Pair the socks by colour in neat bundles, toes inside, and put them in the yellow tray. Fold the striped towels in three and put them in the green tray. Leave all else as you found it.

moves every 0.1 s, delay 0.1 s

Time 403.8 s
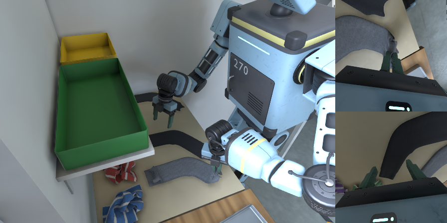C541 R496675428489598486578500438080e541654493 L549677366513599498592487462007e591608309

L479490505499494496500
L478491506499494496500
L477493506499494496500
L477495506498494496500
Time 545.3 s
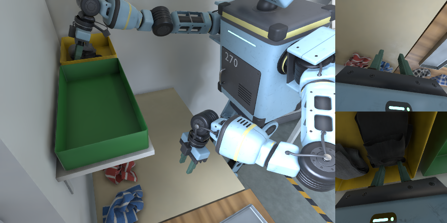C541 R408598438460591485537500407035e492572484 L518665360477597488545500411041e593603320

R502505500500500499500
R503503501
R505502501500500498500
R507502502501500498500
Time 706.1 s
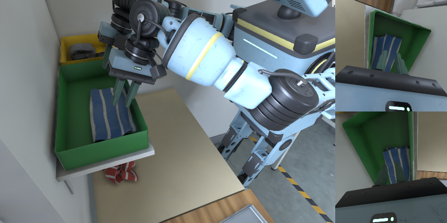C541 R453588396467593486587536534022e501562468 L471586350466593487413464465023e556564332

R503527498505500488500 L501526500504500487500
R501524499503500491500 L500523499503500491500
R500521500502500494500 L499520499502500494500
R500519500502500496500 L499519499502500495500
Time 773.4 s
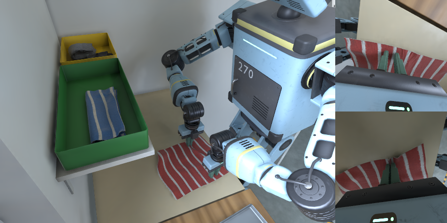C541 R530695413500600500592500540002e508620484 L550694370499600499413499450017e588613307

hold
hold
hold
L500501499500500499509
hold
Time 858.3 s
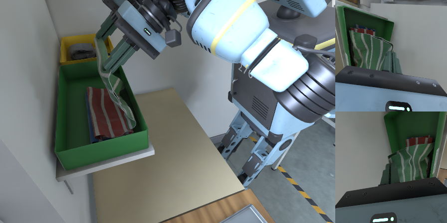C541 R449560391432568473563574525002e503549476 L466558347432567472437426475002e564552325

R483516495501500498500 L484515494501500498500
R484515494e500505490 L484516495501500498500
R484516493501500498500e501504489 L484516494501500498500
R484516494501500497500 L484516493501500498500
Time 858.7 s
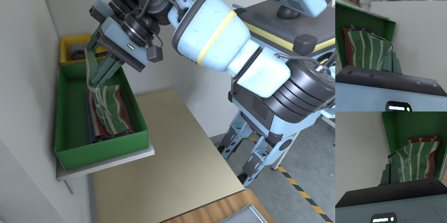C541 R441567388433570474565572526002e503552471 L459565344434570473435429474002e561555328

R483517493501500497500 L483516494501500498500
R482518494501500497500 L482518494501500497500
R483519494501500497500 L482518494501500497500
R485518494501500497500 L485517495501500497500
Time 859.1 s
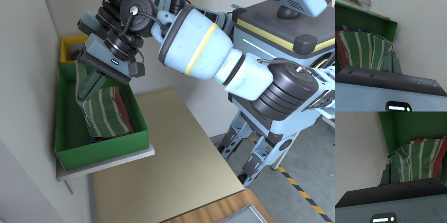C541 R434574385437574475568568527002e504556464 L451573341437573475432432473002e556558334

R488518495501500497500 L488516496501500497500
R491516496501500498500 L490516496501500497500
R493513497500500498500 L493514497
R495511498500500498500 L495510498500500499500
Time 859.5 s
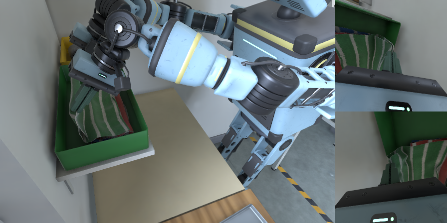C541 R429582383440576476571565528002e505559458 L446580340440576476429435472002e553561340

L498505498
R500501500
hold
hold
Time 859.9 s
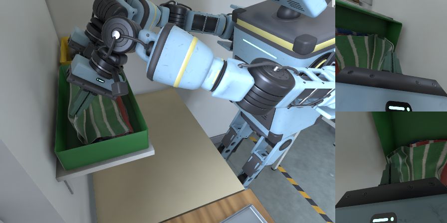C541 R429583383440577476571564528002e505560457 L446581339440576476429435472002e552561340

hold
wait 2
R505501502501500497500 L504500502501500497500
R509501503502500495500 L509500504502500494500
R513500504503500493500 L513501505503500493500
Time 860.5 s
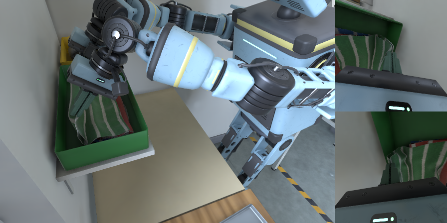C541 R430583384443579477573562529002e505559457 L447581340442578477427438471002e552561341

R516501506504500491500 L516502505503500492500
R517503506504499491500 L517503505503500490500
R518505506503499491500 L518505507504500490500
R518508507503500490500 L518508508504500490500
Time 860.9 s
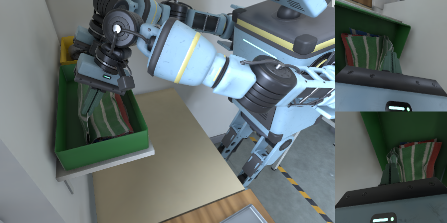C541 R437584386453586481580551532002e506558457 L454582342453586481420449468002e552560341

R518510507504500489500 L518510506504500490500
R516510506504500489500 L516510506504500490500
R515510505504500490500 L515510505503500489500
R513510505504500490500 L513510505503500490500
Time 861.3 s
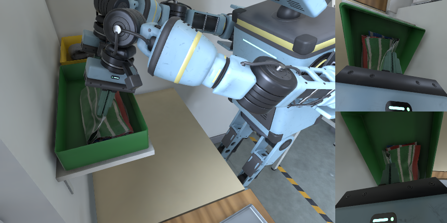C541 R444588389467593486587536534002e506559457 L461586345466593487413464466002e552561341

R512511505504500491500 L512510505503500491500
R510511504503500492500 L510511503503500492500
R509512503503500493500 L509511503503500492500
R507510502502500494500 L507510502502500494500
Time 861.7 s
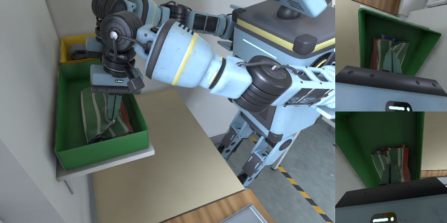C541 R449593391479597491591523536002e506561454 L466591347479597491409477464002e551562344

R505507502501500496500 L505508502501500496500
R502504501501500498500 L502504501501499498500
hold
L500500500500500500500
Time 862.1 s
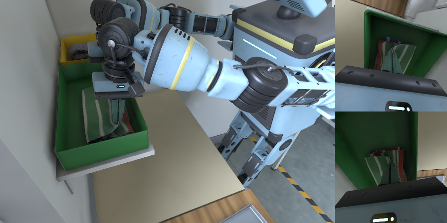C541 R451596392484598494592517536002e507562453 L468594348484598493409483463002e550563344

hold
hold
R501502501500500499500 L501502500500500499500
R502503501500500498510 L502503500501500498510
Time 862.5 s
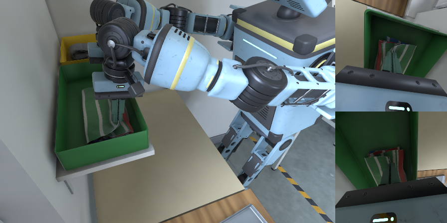C541 R451596392484598494592517536002e506562453 L468594348484598493409483463002e550563344

R503502501501500498508 L503502501501500498508
R503500501501500498515 L504499502500500499517e502497496
R503498501 L505498501500500499500
R504497501 L505497501
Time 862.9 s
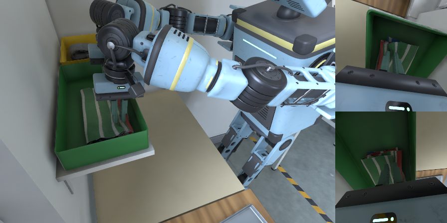C541 R452596392487599495592514536020e507562453 L469594348486599494408485463020e551562343

R503491501 L503492502500500500500
R502484501499500502500e500489504 L502484501500500502500
R502477501498500504500e500486509 L502477501499500504500
R503476502498500506500e498488513 L503476501498500506500
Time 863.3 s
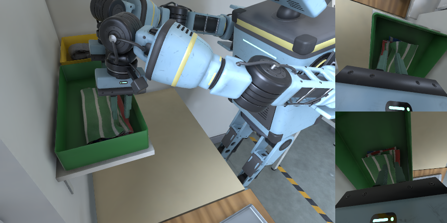C541 R453591393485599494592517536020e506558456 L471589349484599494409483463020e552559342

R503478502497500510503 L504479500496500510500
R502483503495500514500 L504484499495500513500
R502488504495500513500 L504489498495500513500
R502491505495500512500 L504492499496500512500
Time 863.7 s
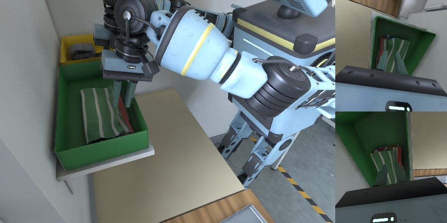C541 R454583394469594488587534535023e503556467 L472581349469594487413466465020e558559331

R501492504496500511500 L503493499496500511500
R501493504496500511500 L503493498496501511500
R501493503496500511500 L503494498496501511500
R502494503496500510500 L503494498497500510500
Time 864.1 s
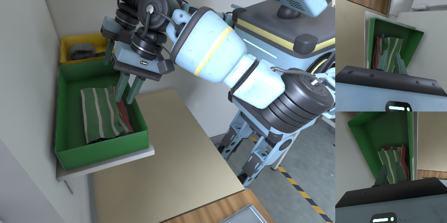C541 R455579396453586481580551532023e501557477 L474577348453586481420449468020e563560323

R501496502498500506500 L502496499498500506500
hold
hold
hold
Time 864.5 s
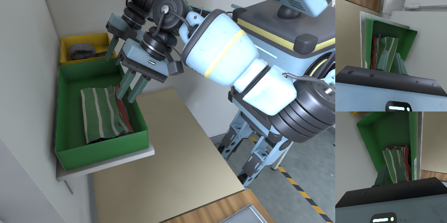C541 R455578396447582479576557530023e500557479 L474576348446582478424442470020e564561321

R513500508497502503500e499498516 L514500505500498504503e509499489
R527499516494504506497 L530499510501496508504e517501479
R536498522492505508500 L540499513501495511500e520504476
R539499523491506509500 L543500514501494513500
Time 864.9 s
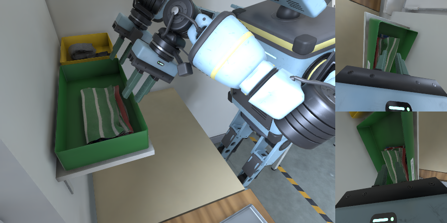C541 R463578401441577476573564524020e500557490 L482575351441577477430436467024e571561314

R535502520491507509500 L538502511501494513500
R528503516491507509500 L531503508502493512500
R521510510491508503500 L523512505505492508500
R516520506491509497497 L517522504509491504504
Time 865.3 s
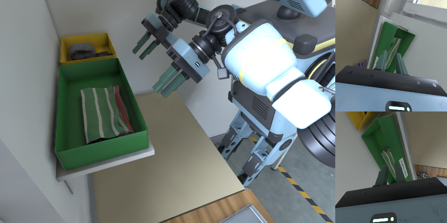C541 R477578409429565472566575506020e499559498 L498577356429565472448425459024e576565308

R512533503491509494500 L513536502511490501500
R511541502492509494500 L511545501511490501500
R508538502494507495500e497518500 L509542500508492501500
R506530501495505497500 L507532500506495501500e505517496
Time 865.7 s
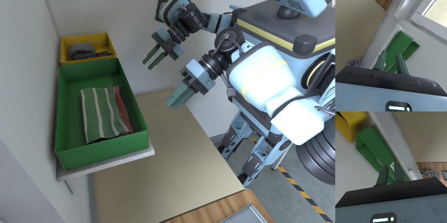C541 R483593411431567473572569488017e498568499 L503593357431567472458431441028e577575305

R504527500495505497500 L505528500506496500500e505514497
R504528500495505497497 L504529500506495500500e504516497
R503537500494507495500 L505536500507493500500
R503542500491509494500 L506537500509492502500
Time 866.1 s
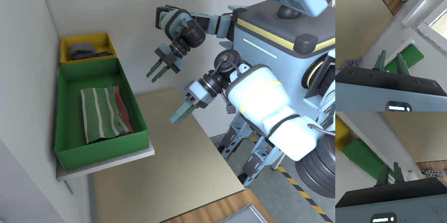C541 R485606411432568473573564477014e497576499 L506607357432568472463436432028e579583304

R502542500490511494500 L505534500509492503500
R500537501490512494500 L504526500508492504503
R500528501491510495500 L503518500506494504500
R499521501493508496500 L502514499504496503500
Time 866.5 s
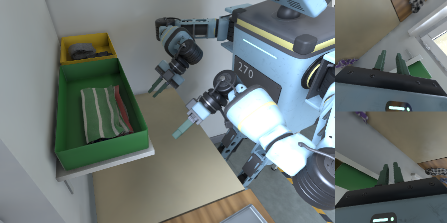C541 R486624412434571474573552456014e498588499 L508620357432568473476444421031e582593303

R499518501494507497500 L501511499504496502500
R500517501494507497500 L501511500504496502500
R499517502494507497500e502509502 L501510500503496502500
R499517502494507496500 L502510500503496502500
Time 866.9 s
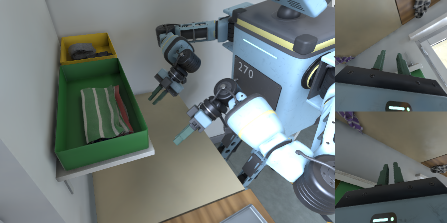C541 R486632412435572475570543443014e499594500 L508625356431567473483448416031e583597304

R499516502494507496500 L501509500504497502500
R500517502494507496497 L501510500504497502500
R499522502492509496497 L501511499505495504500e503507500
R497528503490512495500 L502513500506493504500
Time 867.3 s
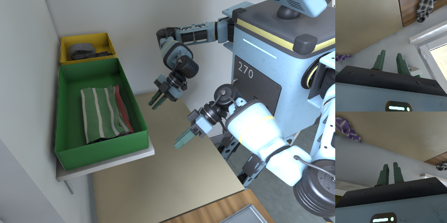C541 R485639413437573475565533432011e500600501 L509630356430566473490453413031e585600303

R494531504490513495500 L502512500507492504500
R491531504491513497500 L502510501507493505500
R486532504491513498500e508517504 L503509502509497505500
R482531504491512498500 L504508504511501506500
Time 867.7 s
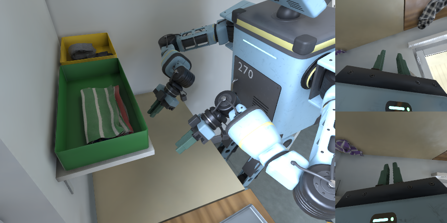C541 R482653415437574477552518416011e504610503 L510635357428564472502462407031e588605303

R478528504491512498500 L504507504513502506500
R476527505492512498500 L504507505514502506500
R475522505493511499500 L504505505513502507500
R476519507493510499500 L505505505512503507500
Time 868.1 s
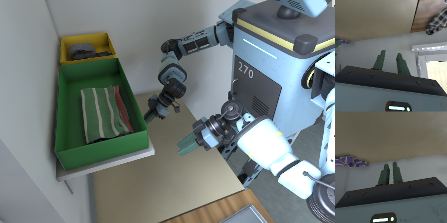C541 R472665416435573480535505407011e507616504 L511638358422560486502481402031e598609300

R476514509496511498500 L505503504511502506500
R475510512499511498500e499500495 L504502504510502505500
R474508513500511499500e498498495 L502502503508502504500
R472508515500510499500e498499496 L502502501505501502500
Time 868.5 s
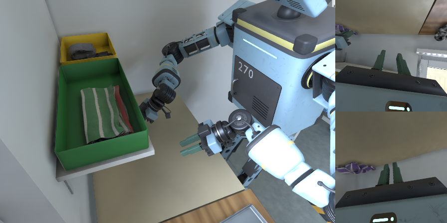C541 R461671420434574487520500402011e507617502 L513639360416554498500497400031e606611298

R471507517500510499500e499499497 L501501501502500501500
R471505519500509499500e499498498
R473504520500508499500e499497499
R475506521500508499500e499498500
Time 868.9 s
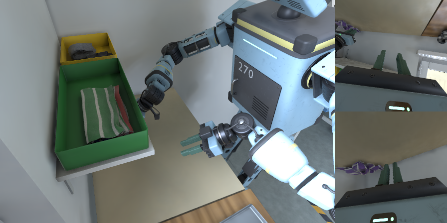C541 R448674428434575496505500400011e507616501 L513640361415553500500500400031e607611298

R474505523500507499500
R475505525500506498500
R475504527500506498500
R477504527500505498500
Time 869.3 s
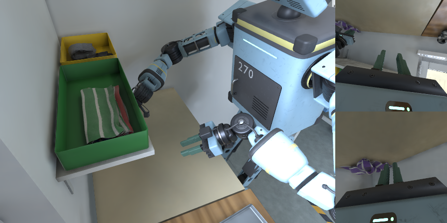C541 R436677438436577504494500400011e506616502 L513640361415553500500500400031e607612298

R482503521500503499500
R488502515500502500500
R494501507500501500500
hold
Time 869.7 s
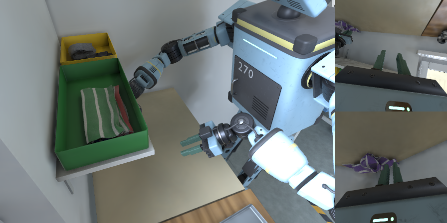C541 R429678446437578507489500401011e506615503 L513640361415553500500500400031e607612298

hold
hold
hold
R492504506499500498500
R483509512499500497503
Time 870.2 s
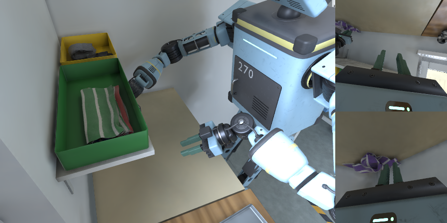C541 R428678447438578506490500401011e506615503 L513640361415553500500500400031e607612298

R477514515500500497500e496497489
R476517516500500496495
R477517516499500497500
R481516514499500498500
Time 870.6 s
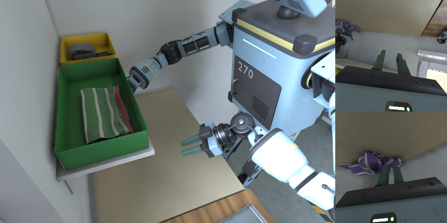C541 R418684453442581506489500401008e505615496 L513640361415553500500500400031e607612298

R487519510
R491520507
R494519506
R496514504
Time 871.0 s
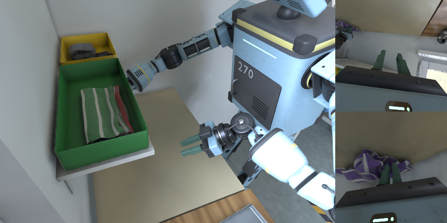C541 R412693457443582506489500401008e506617486 L513640361415553500500500400031e607612298

R498507502
hold
R501506502
hold
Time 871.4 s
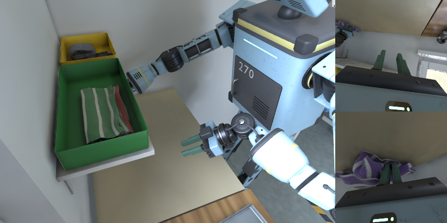C541 R411694458442582506490499401008e506617484 L514640360415553500500500400031e607612298

hold
R506506496
R513506491
R519505485500499498500
